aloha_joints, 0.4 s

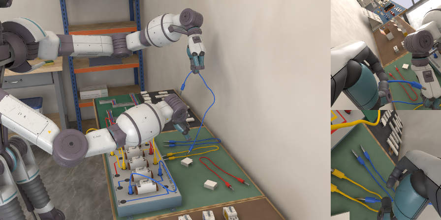R joints 60 1 -56 67 69 -61 -75, 727 272 100, 40 20 -89, -37 93 4, 11, tips 24 36 133, 26 81 135, 9 54 92. L joints 78 51 -50 80 98 -81 -37, 754 325 388, 1 -4 -100, -47 88 -4, 0, tips 25 -50 132, 28 -64 134, 9 -56 79. Torso joints 568. Base. Camera 1005 -1167 843, -24 89 -38, 97 24 -4
[1.369, 0.887, -0.878, 1.393, 1.704, -1.415, -0.647, 0.00, 0.025, -0.050, 0.132, 0.028, -0.064, 0.134, 0.009, -0.056, 0.079, 1.042, 0.022, -0.977, 1.172, 1.203, -1.066, -1.315, 0.09, 0.024, 0.036, 0.133, 0.026, 0.081, 0.135, 0.009, 0.054, 0.092, 0.568, 0.000, 0.000, 0.000]

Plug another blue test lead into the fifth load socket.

[1.369, 0.887, -0.878, 1.392, 1.705, -1.416, -0.648, 0.00, 0.028, -0.070, 0.120, 0.032, -0.045, 0.121, 0.009, -0.056, 0.079, 1.042, 0.022, -0.977, 1.171, 1.203, -1.066, -1.316, 0.09, 0.024, 0.036, 0.133, 0.026, 0.082, 0.134, 0.009, 0.054, 0.092, 0.568, 0.000, 0.000, 0.000]
